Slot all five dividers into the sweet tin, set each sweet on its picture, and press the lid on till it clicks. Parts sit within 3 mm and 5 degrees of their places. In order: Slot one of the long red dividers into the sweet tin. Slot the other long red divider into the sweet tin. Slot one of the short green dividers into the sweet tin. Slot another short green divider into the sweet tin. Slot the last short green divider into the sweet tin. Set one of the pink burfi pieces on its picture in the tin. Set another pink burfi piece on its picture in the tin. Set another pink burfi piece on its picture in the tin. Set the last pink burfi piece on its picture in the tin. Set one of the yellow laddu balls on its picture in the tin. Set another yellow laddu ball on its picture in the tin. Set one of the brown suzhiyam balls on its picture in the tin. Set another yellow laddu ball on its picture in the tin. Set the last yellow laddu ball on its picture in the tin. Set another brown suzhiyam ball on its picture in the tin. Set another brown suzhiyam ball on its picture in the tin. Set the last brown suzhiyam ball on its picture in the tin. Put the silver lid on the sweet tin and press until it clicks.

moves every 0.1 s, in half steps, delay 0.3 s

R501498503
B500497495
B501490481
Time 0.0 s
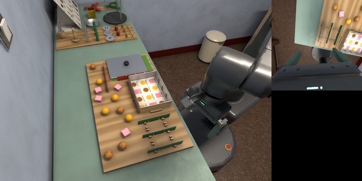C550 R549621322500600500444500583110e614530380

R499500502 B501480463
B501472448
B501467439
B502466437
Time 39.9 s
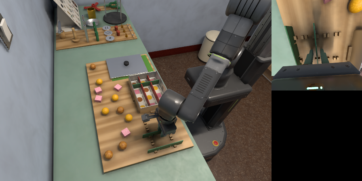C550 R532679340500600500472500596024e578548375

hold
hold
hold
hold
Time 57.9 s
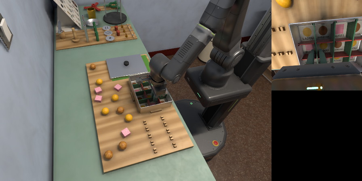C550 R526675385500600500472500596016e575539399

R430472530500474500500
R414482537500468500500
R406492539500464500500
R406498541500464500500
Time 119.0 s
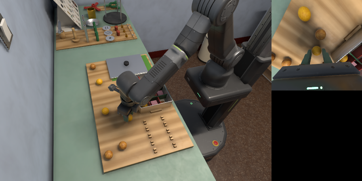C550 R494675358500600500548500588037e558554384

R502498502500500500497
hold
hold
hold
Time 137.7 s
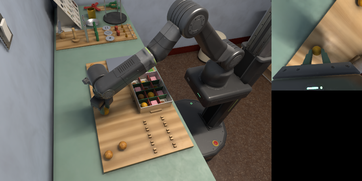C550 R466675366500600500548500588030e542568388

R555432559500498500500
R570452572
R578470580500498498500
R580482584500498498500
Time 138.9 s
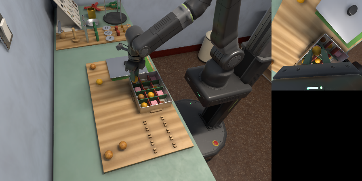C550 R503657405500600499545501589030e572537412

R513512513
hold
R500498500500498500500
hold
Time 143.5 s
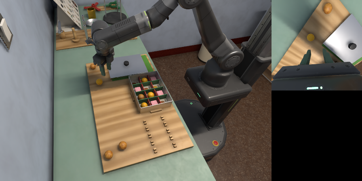C550 R461660415501600500548500588041e543557414

hold
hold
hold
hold
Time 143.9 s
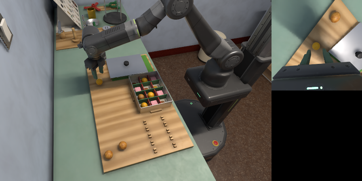C550 R453665415500600500548500587041e536565413

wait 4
R500508500
R498520498
R498532498
R500538498
R502534500
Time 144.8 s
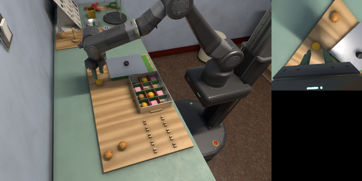C550 R453666415500600500548500587041e535565413

R502526500
R502512500
hold
hold
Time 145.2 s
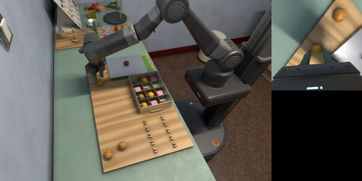C550 R452674414500600500548500587041e533568412

R500498500500502500497
R500498500500502500496
hold
hold
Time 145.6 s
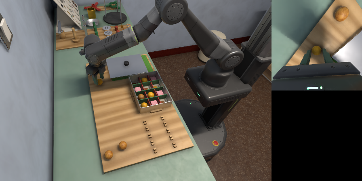C550 R452675415500600500549500587041e532569412

hold
R502500500500498500497
hold
R502498500500500500497
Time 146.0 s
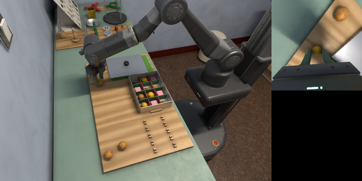C550 R452675415500600500549500587037e532569412

hold
R502498500500500500497
hold
hold
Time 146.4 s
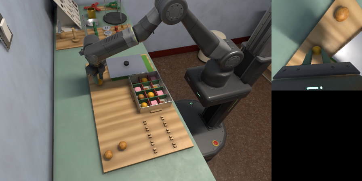C550 R452675415500600500549500587031e532570412

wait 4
R502482498
R506464498
R526440497
R550428497500502500500
R576432494
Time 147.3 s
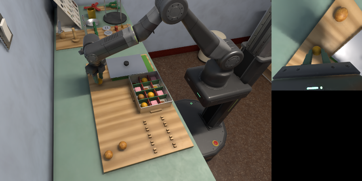C550 R452673414500600500549500587029e532569412

R597452491
R607468490500502500500
R611480490
R613488492
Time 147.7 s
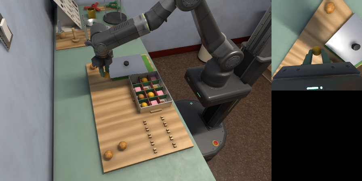C550 R465660414500600500549500587029e543557413

R613494490500502500500
R613498490
R613500490500502498500
R613502492
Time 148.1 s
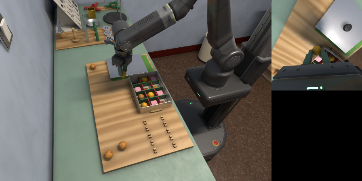C550 R488656411500600500550500586029e561543413

R611504492500502498500
R607506492
R599510493500502500500
R570516494
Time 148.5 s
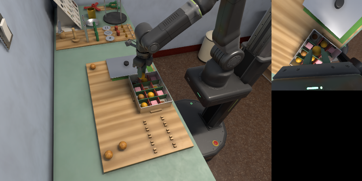C550 R513657409500600500552500586029e577534414

R540518496
R516512499
hold
hold
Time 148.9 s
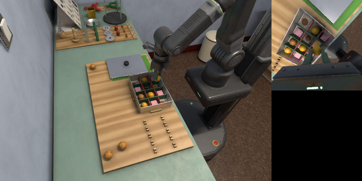C550 R531659408499600500553500585029e590530415

hold
hold
hold
R500500500
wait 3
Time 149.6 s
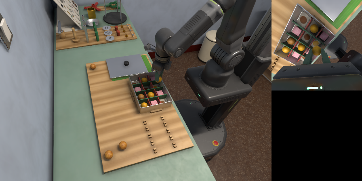C550 R532661408500600500553500585029e590530415

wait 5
R500510502
R498522502
R498532502
R502534502
R502536502
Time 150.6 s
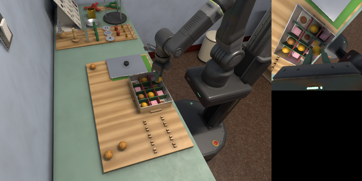C550 R532661408500600500553500585029e589530415

R502536500
R500530500
R502524500
R502512500
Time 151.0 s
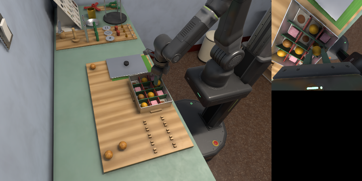C550 R531669408500600500553500585029e582533412

hold
hold
R502500502500500500503
hold
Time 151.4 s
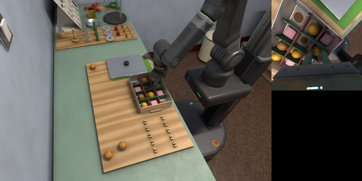C550 R531674408500600500553500585029e577535410

hold
hold
hold
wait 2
R500484500
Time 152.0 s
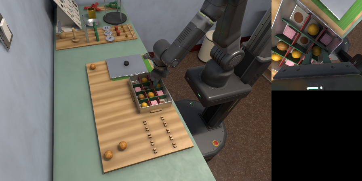C550 R531674408500600500553500585032e577535410

R500466498
R500450496
R497442490
R482448465
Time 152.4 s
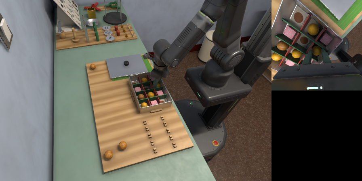C550 R531673408500600500553500585032e578535410

R469462438500498500509
R459474416
R453482405
R451490403500498500500
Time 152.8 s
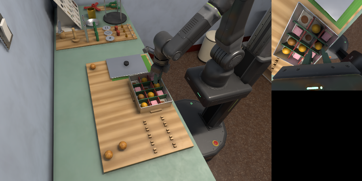C550 R530662405500600500553500585032e587531413

R451494403
R451496403
R451498403
R451500403498498500500
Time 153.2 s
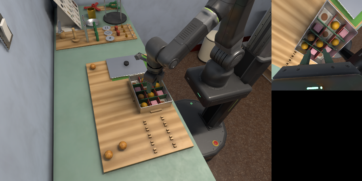C550 R520658385500600501551500586041e582534405

R451500403
R451500403500498500500
R453502403
R453506403498498502500
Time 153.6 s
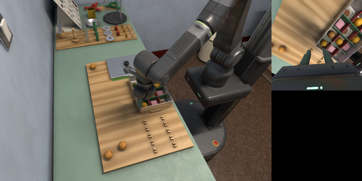C550 R509658363500600501551499586041e574541393

R453510405498498502500
R455516411
R458522420
R473524446
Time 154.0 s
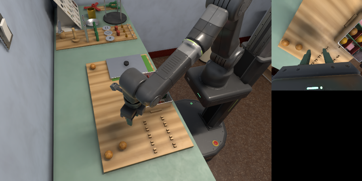C550 R498658342500600501549499587041e566551381

R487524473
R496512494
R500504500
hold
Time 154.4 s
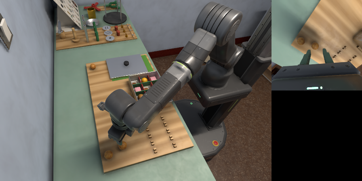C550 R489663325500600501549499587041e559563370

R502498502500498500500
hold
hold
hold
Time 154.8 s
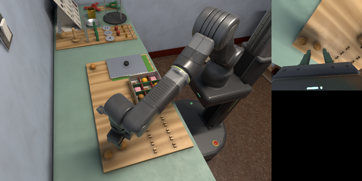C550 R489665323500600500549500587041e558565369

hold
R502498504
R502496506
hold
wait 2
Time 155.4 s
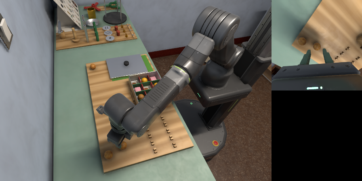C550 R489665324500600501548499588041e558565369

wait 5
R502510502
R502520500498500500500
R502532500
R502538502
R502534502
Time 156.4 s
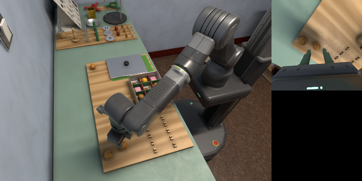C550 R489666324500600501548499588041e558565369

R502524502
R500512502
hold
hold
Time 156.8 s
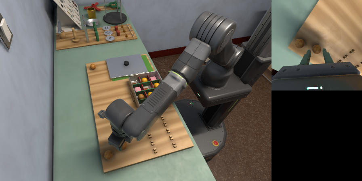C550 R489674324500600500548500588041e556568367

R502496502500500500497
hold
R502498502
hold
R502498502498500500497
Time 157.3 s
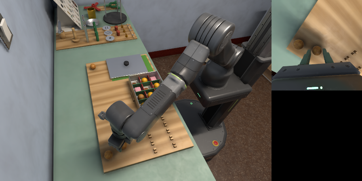C550 R489675324500600500548500588041e556569367

hold
R500498502500500502497
hold
R502498502500500500497
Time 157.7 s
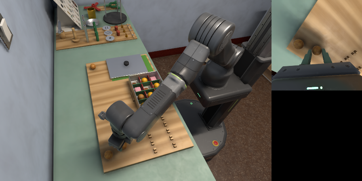C550 R489675324500600499548500588035e556569367

hold
R502498502500500500497
hold
hold
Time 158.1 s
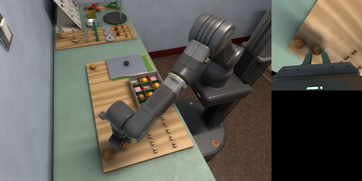C550 R489675324500600500548500588030e556569367

R500498502500500500496
R500498502500500500508
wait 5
R502484504
R504466506
R515442519
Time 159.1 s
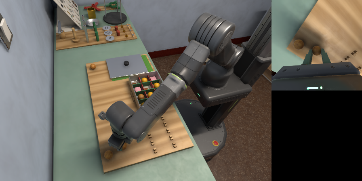C550 R489675324500600500548500588030e556569367

R530428534
R547432555
R560450571
R568468580
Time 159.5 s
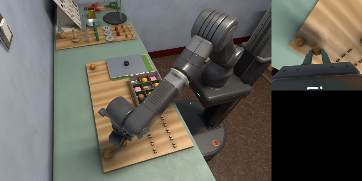C550 R490669325500600500548500588030e558564369

R572480582500502498500
R572488584
R572494584
R574498584
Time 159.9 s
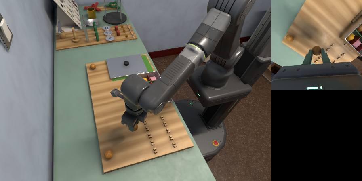C550 R502658339500600499548501588030e569549381

R574500582
R572502582
R572504584
R568506580
